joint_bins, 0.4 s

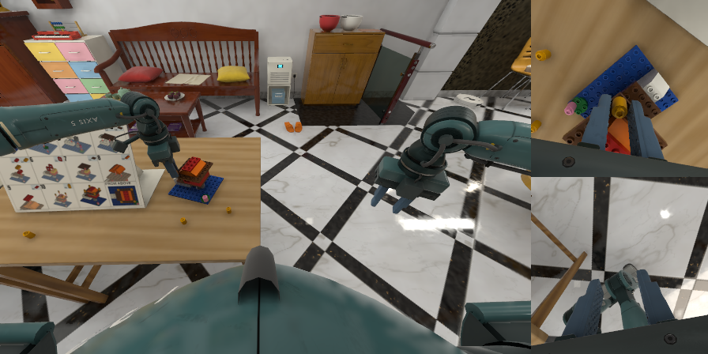R joints 102 75 -104 125 -88 87 -104, 358 -307 145, -1 0 -100, -45 -89 0, 39. L joints 97 47 -107 85 -84 78 -33, 524 280 114, 1 0 -100, 94 34 1, 20. Torso joints 320. Base. Head -1 46. Camera 110 -2 509, 69 -2 -72, -3 -100 0

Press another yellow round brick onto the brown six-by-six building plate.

128 128 128 128 128 128 128 89 131 129 129 129 129 131 128 68 128 128 128 128 128 128
